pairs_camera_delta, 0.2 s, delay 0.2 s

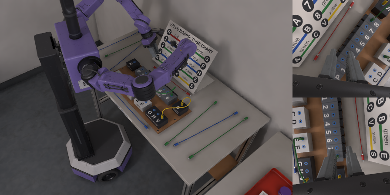R 154 -159 1455, -22 41 89, 75 -51 42, 23. L 55 -261 1544, 37 72 58, -44 69 -58, 23. Base. Camera 2045, -2 -65 -76

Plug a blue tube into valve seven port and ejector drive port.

R: position x=+0 y=-1 z=+0 rotation rx=-0.1 ry=+0.0 rz=+0.0 | L: position x=-1 y=-2 z=+1 | base forward=+0 left=+0 turn_left=+12.8
